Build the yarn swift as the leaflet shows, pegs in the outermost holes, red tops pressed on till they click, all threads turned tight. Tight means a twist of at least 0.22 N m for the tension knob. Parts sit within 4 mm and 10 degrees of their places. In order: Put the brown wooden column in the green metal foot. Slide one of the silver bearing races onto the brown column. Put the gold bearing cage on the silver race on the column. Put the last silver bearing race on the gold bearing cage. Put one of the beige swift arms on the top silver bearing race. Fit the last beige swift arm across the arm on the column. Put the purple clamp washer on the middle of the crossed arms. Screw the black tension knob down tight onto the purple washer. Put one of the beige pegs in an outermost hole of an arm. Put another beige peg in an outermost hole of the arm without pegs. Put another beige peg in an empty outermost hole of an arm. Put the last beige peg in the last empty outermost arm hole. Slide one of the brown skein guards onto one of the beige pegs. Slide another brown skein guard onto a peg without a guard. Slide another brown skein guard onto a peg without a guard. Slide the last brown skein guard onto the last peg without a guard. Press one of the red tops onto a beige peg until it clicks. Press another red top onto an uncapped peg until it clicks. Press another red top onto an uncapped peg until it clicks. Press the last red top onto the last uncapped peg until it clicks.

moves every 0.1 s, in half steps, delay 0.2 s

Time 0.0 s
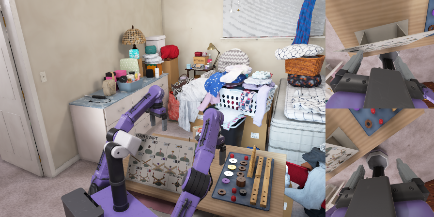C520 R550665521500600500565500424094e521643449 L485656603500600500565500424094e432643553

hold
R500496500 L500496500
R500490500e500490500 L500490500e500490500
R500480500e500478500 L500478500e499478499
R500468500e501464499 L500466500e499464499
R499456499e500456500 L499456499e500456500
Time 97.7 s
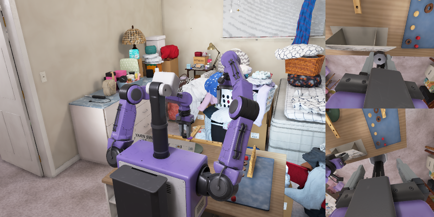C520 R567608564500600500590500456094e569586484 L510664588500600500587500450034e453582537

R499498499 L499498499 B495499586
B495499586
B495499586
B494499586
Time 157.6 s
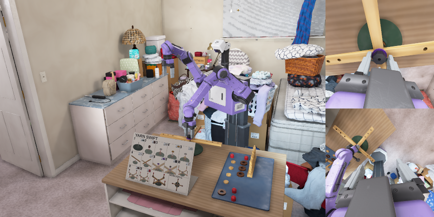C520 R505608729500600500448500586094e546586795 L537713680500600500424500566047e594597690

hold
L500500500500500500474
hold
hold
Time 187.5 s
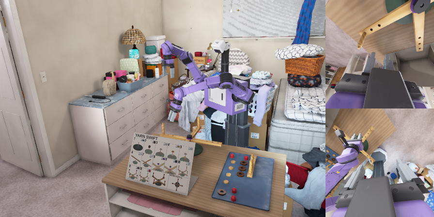C520 R505608729500600500448500586094e546586795 L507683686463591481547501412027e600605666

L574516437501454496500
L575516436503454497500
L576516437503456497500
L575514439503456497503
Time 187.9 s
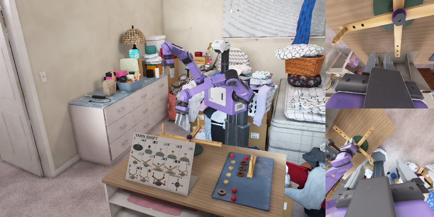C520 R505608729500600500448500586094e546586795 L520685674472592473571501429027e608600663

L575514439503454497500
L575516439503454497500e536488490
L575516439503454497500e536490487
L575516439503456497500e536492487
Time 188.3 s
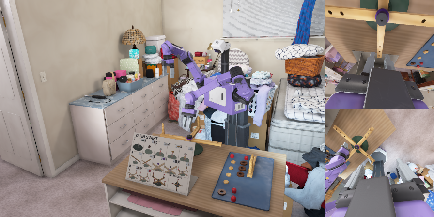C520 R505608729500600500448500586094e546586795 L534688662481593468588501453030e616596662

L575514439503456497500e536490490
L575514441503456497503e535492491
L575514441501454499500e535494491
L575514441501454499500
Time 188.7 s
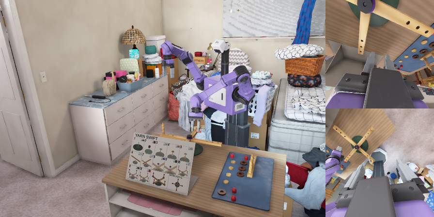C520 R505608729500600500448500586094e546586795 L548691651492594466598501479033e623594659

L575514441503456500500
L572512442503456500500
L572514442503456500500
L574514443503456500500
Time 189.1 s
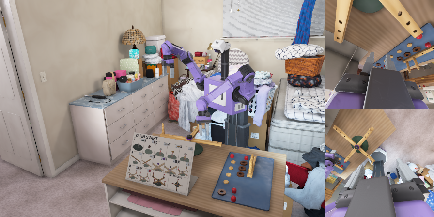C520 R505608729500600500449500586094e546586795 L562693640502594467600501509033e630594657

L573514444503456500500e533504487
L573512444503456500500e533506487
L571514443503456500500e531508487
L572514442503456500500e531506490
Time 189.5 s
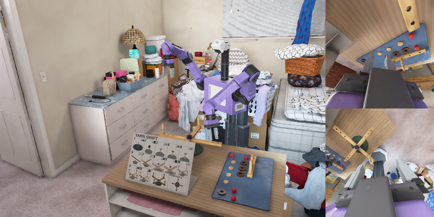C520 R505608729500600500449500586094e546586795 L576696629511595471593501537033e637594655

L573514444503456500500e528508490
L573512444501456501500e528508490
L571512443501456501500e525508490
L571512443501456501500e524510489
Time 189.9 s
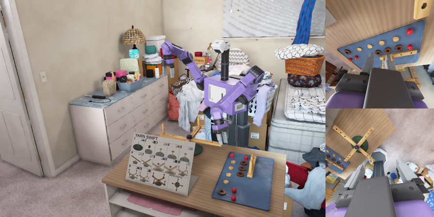C520 R505608729500600500449500586094e546586795 L589699618518596477578500562033e643595653

L571512443501456501500e524512489
L571514446501456501500e522514488
L571514446501456501500e519516488
L570514445501456501500e518516486
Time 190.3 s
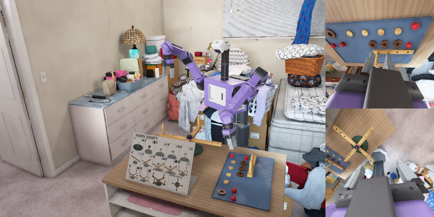C520 R505608729500600500448500586094e546586795 L603701607522596484557500582033e648598651

L570512445501456501500e518518486
L568512446500458503500e516520485
L562512451499462501500e515518487
L551510460499468501500
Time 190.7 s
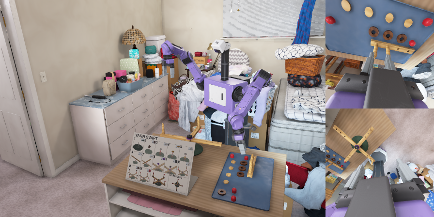C520 R505608729500600500448500586094e546586795 L616704596524597492532500595033e652601648

L530506476500480500500
hold
hold
hold
